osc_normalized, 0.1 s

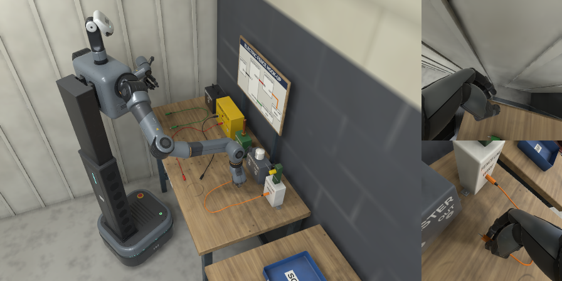R 303 -662 926, 25 44 -86, -37 -78 -50, 6, tips 17 36 123, 25 59 124, 6 59 124, -14 43 56. L 498 228 1011, 41 -44 -80, 18 -82 54, 23, tips 17 -27 124, 25 -67 125, 6 -67 125, -13 -40 67. Base. Camera -619 -1347 2246, 53 51 -68, 68 -73 -1

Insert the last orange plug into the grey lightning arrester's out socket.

[0.048, -0.021, 0.002, 0.001, 0.010, -0.014, 1.00, 0.000, 0.000, 0.000, 0.000, 0.000, 0.000, 0.000, 0.000, 0.000, 0.000, 0.000, 0.000, 0.000, 0.000, 0.000, 0.000, 0.000, 0.000, 0.51, 0.000, 0.000, 0.000, 0.000, 0.000, 0.000, 0.000, 0.000, 0.000, 0.000, 0.000, 0.000, 0.000, 0.000, 0.000]
